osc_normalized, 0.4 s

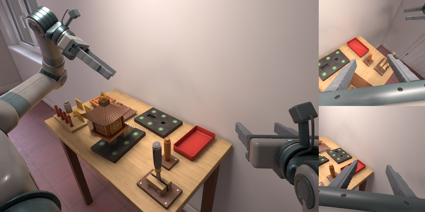R 550 -374 342, 76 54 -37, 58 -81 2, 81. L 475 107 392, 38 -65 -65, -65 -69 31, 89. Camera 102 -457 660, 63 57 -53, 66 -75 -4

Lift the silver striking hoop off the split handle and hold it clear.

[-0.038, 0.136, -0.180, -0.156, 0.361, -0.135, -0.05, -0.076, -0.519, -0.277, 0.311, 0.122, 0.123, -0.26]
